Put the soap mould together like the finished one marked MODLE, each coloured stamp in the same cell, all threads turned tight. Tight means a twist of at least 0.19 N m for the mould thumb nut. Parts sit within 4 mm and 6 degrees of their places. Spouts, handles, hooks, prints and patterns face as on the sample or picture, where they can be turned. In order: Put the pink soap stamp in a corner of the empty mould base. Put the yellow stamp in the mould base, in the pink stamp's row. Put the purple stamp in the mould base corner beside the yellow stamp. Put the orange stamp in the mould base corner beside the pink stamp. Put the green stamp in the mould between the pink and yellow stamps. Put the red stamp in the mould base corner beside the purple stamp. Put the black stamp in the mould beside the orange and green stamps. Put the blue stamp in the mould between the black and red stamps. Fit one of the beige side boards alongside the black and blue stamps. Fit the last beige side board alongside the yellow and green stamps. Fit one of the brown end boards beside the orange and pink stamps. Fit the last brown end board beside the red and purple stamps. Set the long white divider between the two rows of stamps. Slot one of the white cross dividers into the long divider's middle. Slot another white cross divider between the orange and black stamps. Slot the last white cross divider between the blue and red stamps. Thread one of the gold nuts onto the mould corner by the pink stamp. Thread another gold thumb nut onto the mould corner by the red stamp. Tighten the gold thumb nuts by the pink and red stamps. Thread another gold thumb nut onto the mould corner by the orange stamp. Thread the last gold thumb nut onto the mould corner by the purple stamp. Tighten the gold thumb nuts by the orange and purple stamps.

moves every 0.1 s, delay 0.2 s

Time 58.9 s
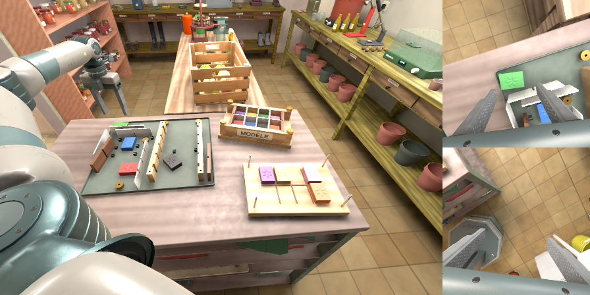C545 R632601257500600500583500444128e656545177 L381627432500600499600500493082e379553347 E534545

L500522499
L501511499
hold
hold
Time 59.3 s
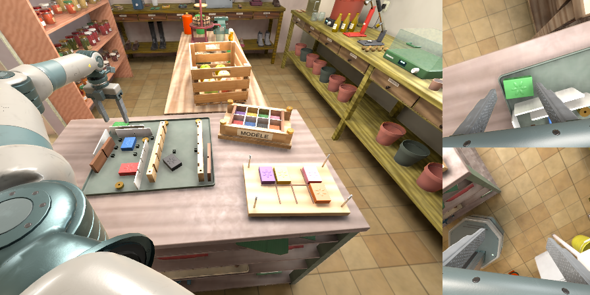C545 R632601257500600500583500444128e656545177 L380636432499600500600501493082e381555348 E534545

L500499499
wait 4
L502498498
hold
L502498498
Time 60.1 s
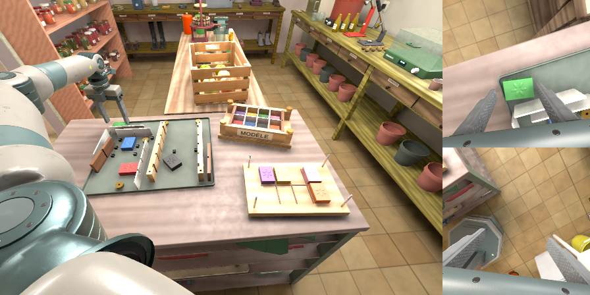C545 R632601257500600500583500444128e656545177 L380637433499600500600501493082e381556348 E534545

hold
hold
L502503498500501499500
L503508497
L503512497
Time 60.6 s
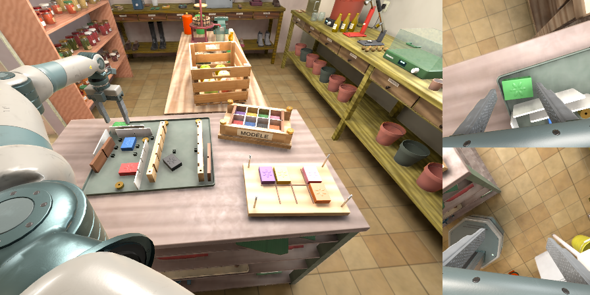C545 R632601257500600500583500444128e656545177 L380637432499600500600501493082e380556348 E534545

L502512497
L501508498
hold
L500500499500500500500
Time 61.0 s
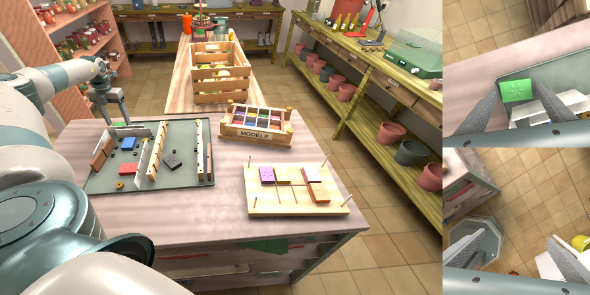C545 R632601257500600500583500444128e656545177 L381641432500600500600500492082e381557348 E534545

L500498499500500500480
hold
hold
hold
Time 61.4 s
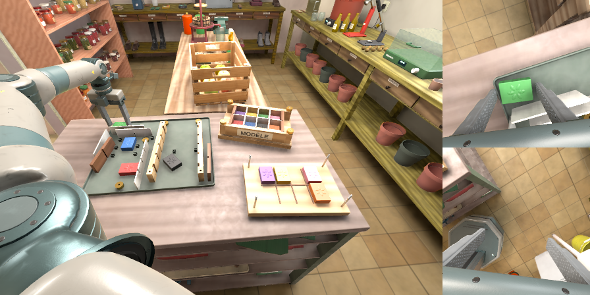C545 R632601257500600500583500444128e656545177 L381641432500600500600500492068e381557349 E534545

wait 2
L500492499
L500483499
L500467499
L502453497500501500500
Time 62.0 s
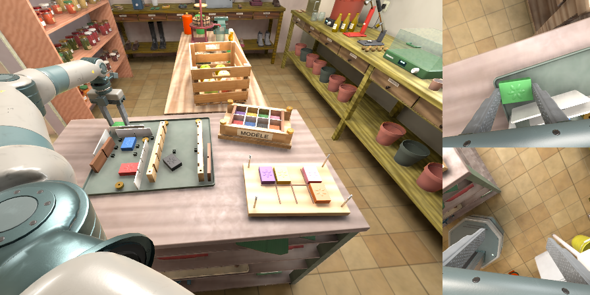C545 R632601257500600500583500444128e656545176 L381639432500600500600500492065e381556348 E534545

L510443494500503500500
L521441490500506500500
L537451484500509500500
L551465479500511500500
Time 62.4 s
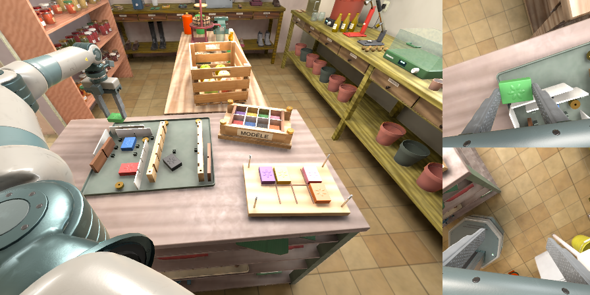C545 R632601257500600500583500444128e656545177 L384624431500600500599500489065e378553346 E534545

L561480474499513500500
L565489472499514500500
L567495471499515499500
L568498471499515499500
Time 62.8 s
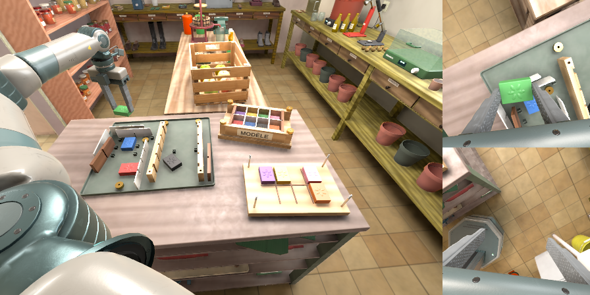C545 R632601257500600500583500444128e656545177 L401615424499600500597501476065e375551343 E534545

L568499471499516499500
Re499500501 L568499471499516499500e511497511
L569499471500516499500
L568499471500515499500
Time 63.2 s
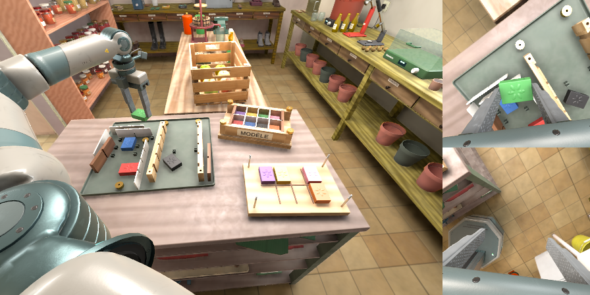C545 R632601257500600500583500444128e656545177 L423614415499600500591500459065e376551345 E534545

L568499471500515500500
L568499471499515500500
L568499472499516500500e529496523
L567499472499516499500
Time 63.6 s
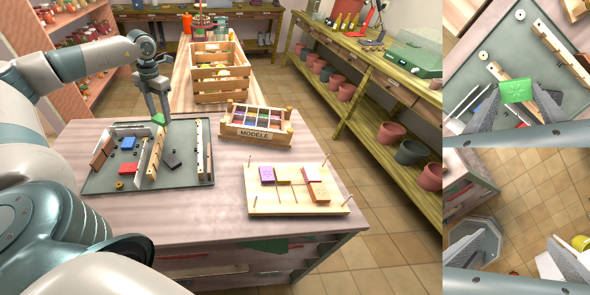C545 R632600257500600500583500444128e656544177 L448614405499600500582501442065e382550350 E534545

L567499472500515499500
L566498471500515499500
L566499471500515499500
L566499471500516499500
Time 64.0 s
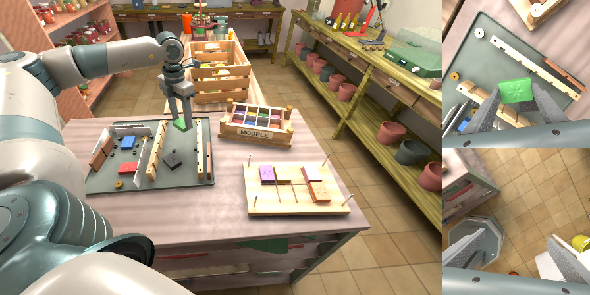C545 R631600257500600500583500444128e656544177 L468613397499600500572501430065e393548358 E534545

L567499472500515500500e549494526
L567499472500515500500
L567498472500515500500
L567498472500516499500
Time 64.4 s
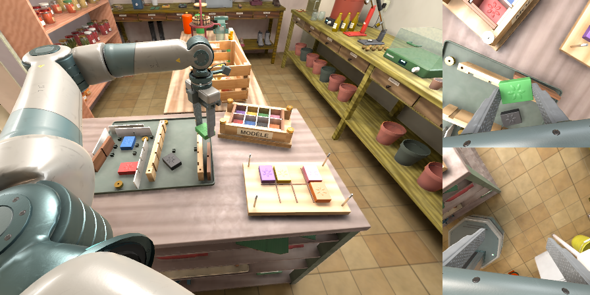C545 R631599257500600500583500444128e656544177 L493613387499600500557501418065e408546367 E534545

L566499472500516499500
L566499472500516499500
L566499472500515499500e566496513
L567499472500515499500
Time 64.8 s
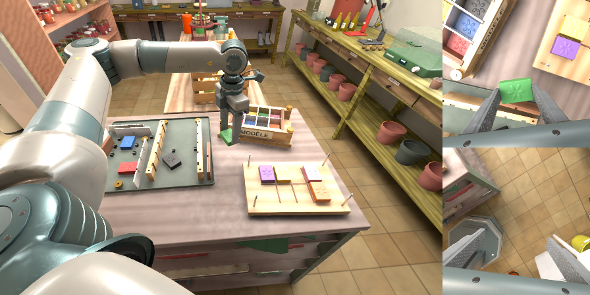C545 R631599257500600500583500444128e656544177 L515613379500600500541500409065e427546373 E534545

L566499473500515500500
L566498472500515500500
L566499472500515500500
L566500472500515499500
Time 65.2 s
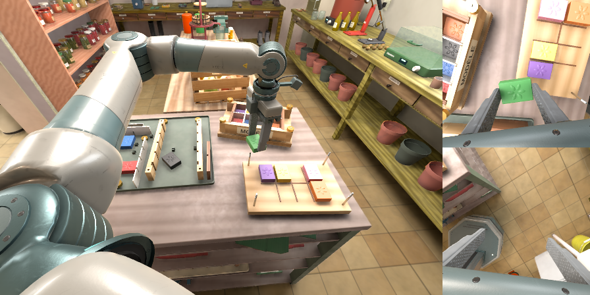C545 R631598257500600500583500444128e655544177 L534612371499600500526500404065e450543376 E534545

L565505473500515499500
L562511474500514499500
L550524479500511499500
L536535484500509499500
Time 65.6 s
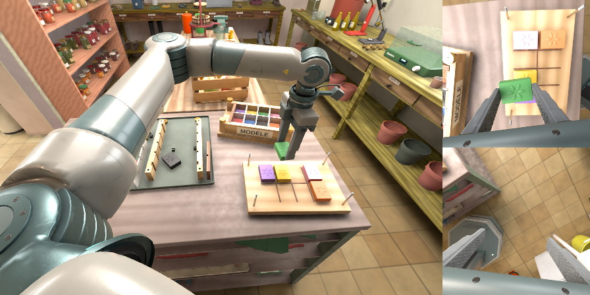C545 R631598257500600500583500444128e655544177 L556613362499600500510500400065e472545374 E534545

L520540491e522521495
L508538496500503499500
L501529499
L498521499
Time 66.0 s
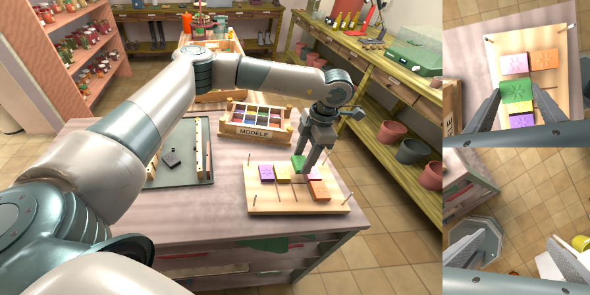C545 R631599257500600500583500444128e655544177 L566627358499600500501500400065e482551372 E534545

L499511500
hold
hold
hold
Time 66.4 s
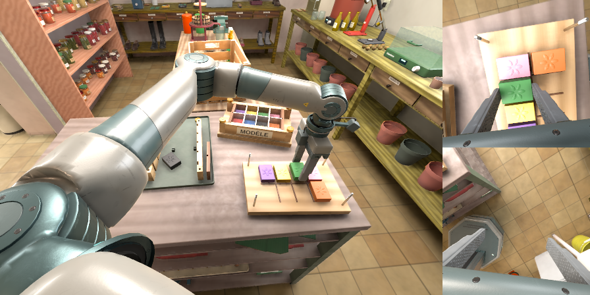C545 R631599257500600500583500444128e655544177 L566632358500600500501500400065e482555372 E534545

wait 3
L497499500
hold
L497499500
hold
hold
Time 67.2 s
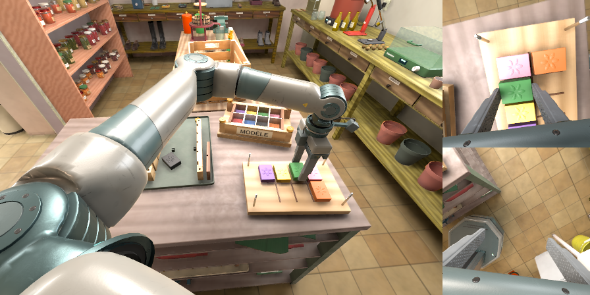C545 R631599257500600500583500444128e655544177 L565632358500600500501500400065e482555372 E534545

L497501499
L497502498
L497504498
L497504499
L498504499
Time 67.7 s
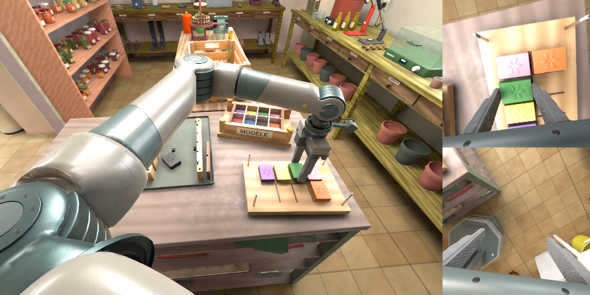C545 R631599257500600500583500444128e655544177 L565633358500600500501500400065e482555372 E534545

L498503500500500500510
L499502500500500500509
hold
hold
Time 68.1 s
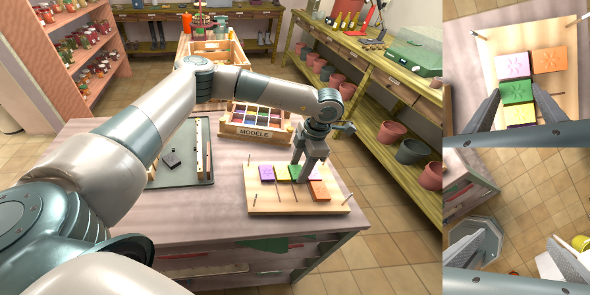C545 R631599257500600500583500444128e655544177 L565634358500600500501500400074e482556372 E534545

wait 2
L499492499
L498484499
L493469500
L485458501
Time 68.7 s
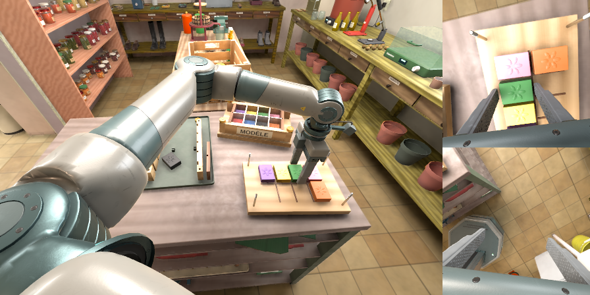C545 R631599257500600500583500444128e655544177 L565633358500600500501500400074e482555372 E534545

L468456502
L451462503
L436476504500499500500
L429486505500499500488
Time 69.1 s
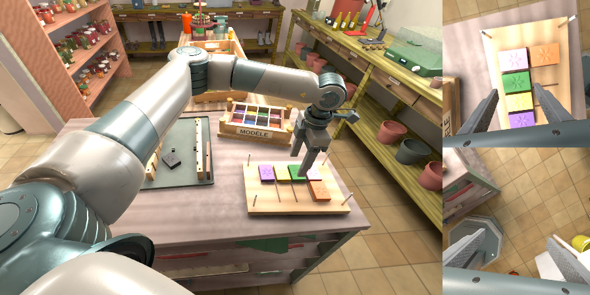C545 R631599257500600500583500444128e655544177 L559621358500600500501500400074e473548374 E534545

L426493505
L426497505499499501500e430498501
L426499504499498501500e428498497
L426500504
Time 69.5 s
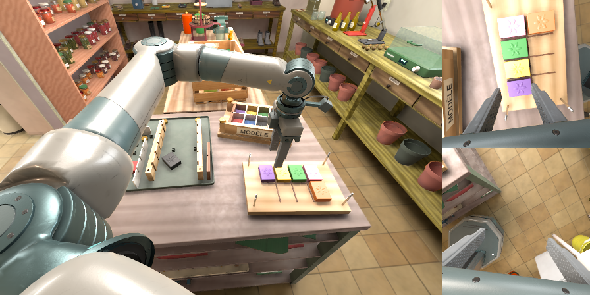C545 R631599257500600500583500444128e655544177 L534616360501600501502501400062e450546376 E534545

L426500504
L426500505500499501500
L426499505
L426499504500499501500
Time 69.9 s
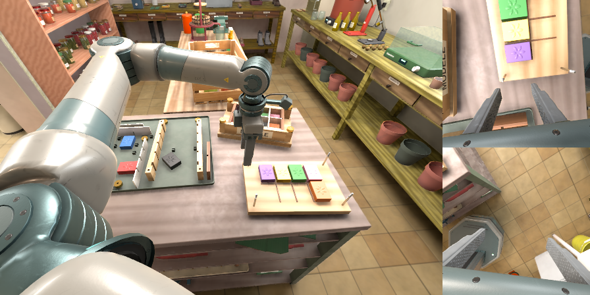C545 R631599257500600500583500444128e655544177 L513616362500600500504500400062e426547373 E534545

L426499504
L426500504499499501500
L427500505
L427500504500498501500
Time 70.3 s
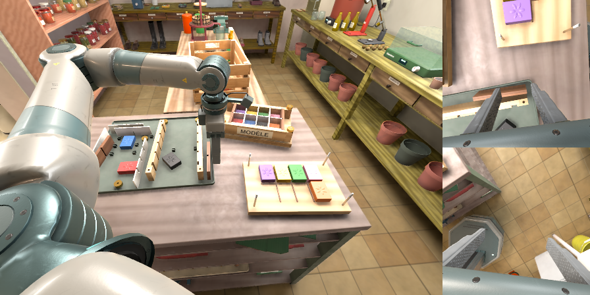C545 R631599257500600500583500444128e656544177 L489616363500600500505500400062e401548363 E534545

L427499504
L427499504
L427499505500499500500
L427499505
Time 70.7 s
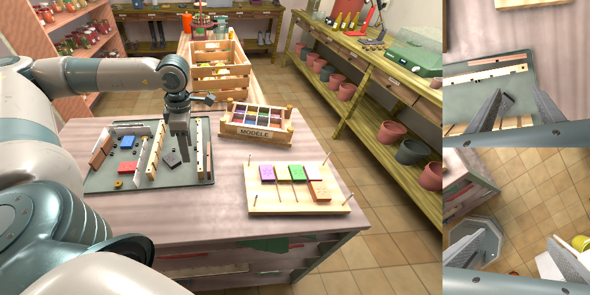C545 R631599257500600500583500444128e656544177 L465616365500600500506500400062e379550348 E534545

L427500504500499500500
Re501500502 L427500504500498501500e460507443
L427502504
L429506504
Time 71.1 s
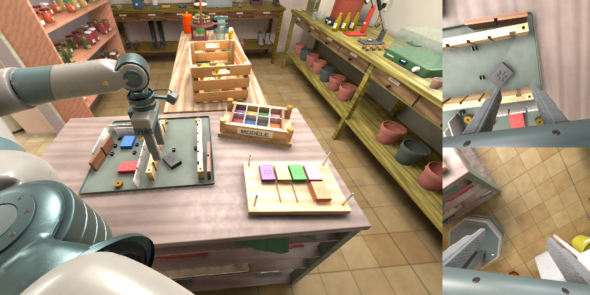C545 R632599257500600500583500444128e656544177 L441616367501600500507500400062e363552328 E534545

L436519504
L446531503500499501500
L464539502
L481540500
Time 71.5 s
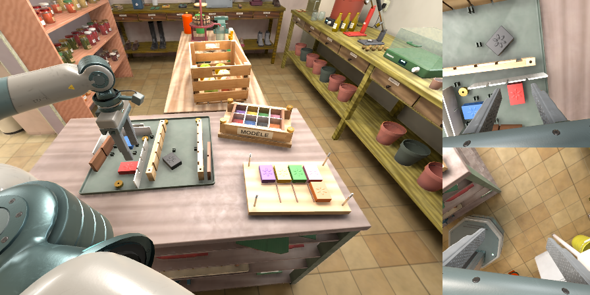C545 R632599258500600500583500444128e656544177 L419620368500600500508500400062e354554312 E534545

L493532500e499502498
L499522499
L500512499
hold
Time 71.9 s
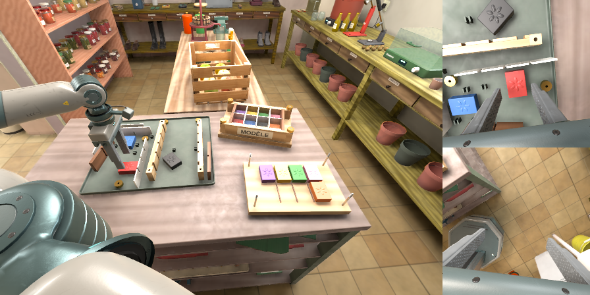C545 R632599258500600500583500444128e656544177 L412632369499600499509499400062e353554309 E534545

hold
hold
hold
hold
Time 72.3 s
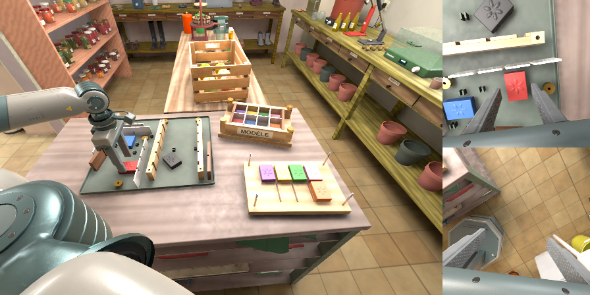C545 R632599258500600500583500444128e656544177 L412634369499600500509500400062e353554309 E534545

hold
L501499499
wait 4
L501503498
L502508498
L502514498
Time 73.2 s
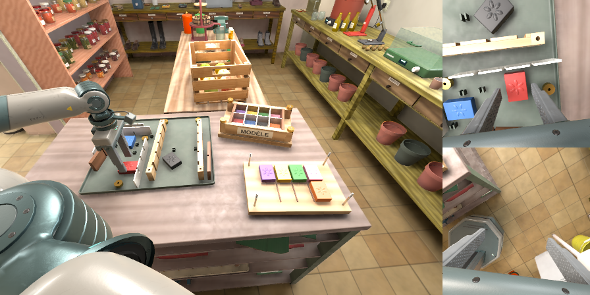C545 R632599258500600500583500444128e656544177 L412635369499600500509500400062e353554310 E534545

L501517499500501499500
L500516499
L500512499
L500507499
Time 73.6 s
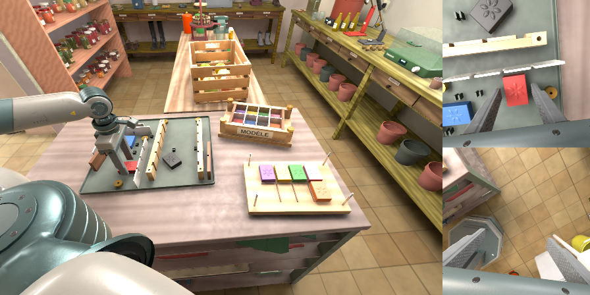C545 R632599258500600500583500444128e656544177 L413640369500600499508499400062e354554311 E534545

hold
hold
L499499499500500500479
hold
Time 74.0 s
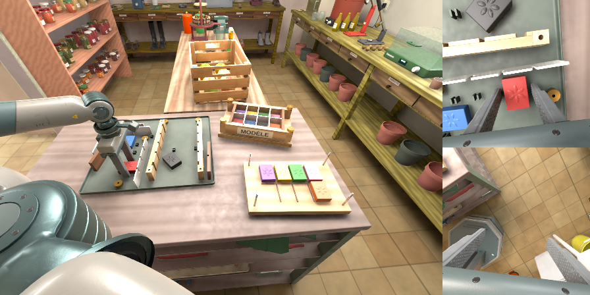C545 R632599258500600500583500444128e656544177 L413642369500600500508500400062e354554311 E534545

hold
L500499499
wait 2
L500493499
L500485499
L500469499
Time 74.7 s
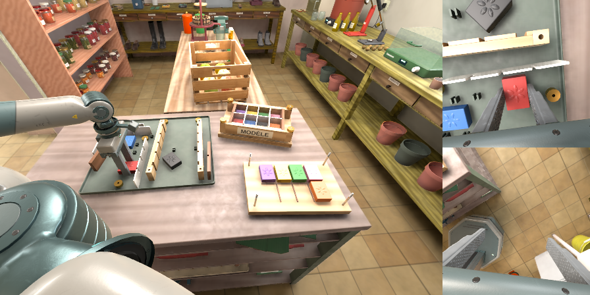C545 R632599258500600500583500444128e656544177 L413642369500600499508499400046e354554311 E534545

L501456499500499500500e498502495
L507445497500496500500e500504499
L516443495500493500500
L529452492500489501500
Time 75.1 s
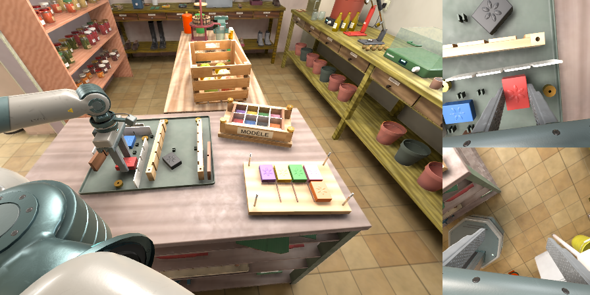C545 R632599258500600500583500444128e656544177 L413632369500600500509500400046e353554309 E534545

L542465490500486501500
L554479487500482500500
L562487485500480500500
L566493483500479499500
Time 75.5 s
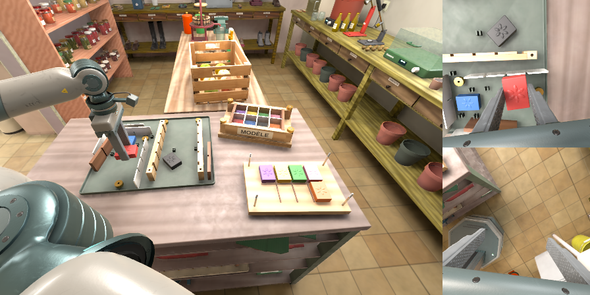C545 R632599258500600500583500444128e656544177 L425617366499600500524500403046e357554317 E534545

L568496483500478499500
L569498483500477499500
L569499483500477499500
L569499483500477499500
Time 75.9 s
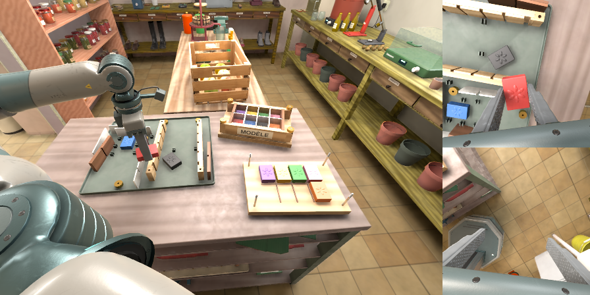C545 R632599258500600500583500444128e656544177 L447615361499600500547500412046e367551334 E534545

L569499482500477499500e558492555
L568499482500476499500
L568498483500476499500
L568498483500476499500
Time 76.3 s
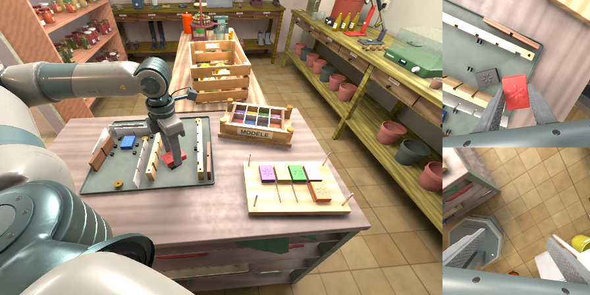C545 R632599257500600500583500444128e656544177 L470615356500600500569500427046e386549353 E534545

L568499483500476499500
L568499483500476500500
L568499483500477500500e579494532
L569499483500477499500e582493525
